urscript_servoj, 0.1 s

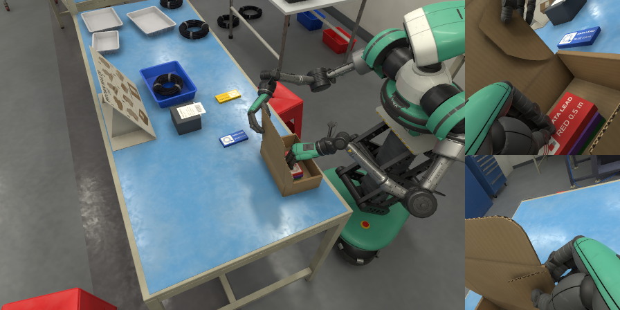R joints 54 25 -20 87 70 -68 39, 637 -76 930, -13 82 -56, 99 9 -10, 5, tips 15 39 123, 20 59 125, 4 58 124, -13 57 122, -28 57 109. L joints 44 28 -45 115 20 -69 31, 542 17 807, 20 -10 -97, -88 41 -23, 0, tips 14 -47 122, 23 -50 126, 4 -49 124, -13 -51 121, -28 -53 110. Torso joints 173. Base. Camera 1022 717 1794, -20 -62 -76, -96 29 1
servoj([0.9429, 0.4351, -0.3490, 1.5209, 1.2158, -1.1923, 0.6841]) # right
rq_move(243) # right
set_thumb([0.015, 0.039, 0.123]) # right
set_index([0.020, 0.059, 0.125]) # right
set_middle([0.004, 0.058, 0.124]) # right
set_ring([-0.013, 0.057, 0.122]) # right
set_little([-0.028, 0.057, 0.109]) # right
servoj([0.7630, 0.4914, -0.7898, 2.0056, 0.3551, -1.2057, 0.5389]) # left
rq_move(255) # left
set_thumb([0.014, -0.047, 0.122]) # left
set_index([0.023, -0.050, 0.126]) # left
set_middle([0.004, -0.049, 0.124]) # left
set_ring([-0.013, -0.051, 0.121]) # left
set_little([-0.028, -0.053, 0.110]) # left
set_torso([0.173])
set_base([0.000, 0.000, 0.0000])

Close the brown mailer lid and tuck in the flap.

servoj([0.9299, 0.4408, -0.3460, 1.5377, 1.2088, -1.1868, 0.6954]) # right
rq_move(249) # right
set_thumb([0.015, 0.040, 0.122]) # right
set_index([0.020, 0.058, 0.124]) # right
set_middle([0.004, 0.058, 0.123]) # right
set_ring([-0.013, 0.057, 0.121]) # right
servoj([0.7581, 0.4913, -0.7938, 1.9957, 0.3574, -1.2019, 0.5374]) # left
set_thumb([0.018, -0.070, 0.110]) # left
set_index([0.019, -0.033, 0.118]) # left
set_middle([0.005, -0.043, 0.121]) # left
set_base([0.000, 0.000, -0.0005])
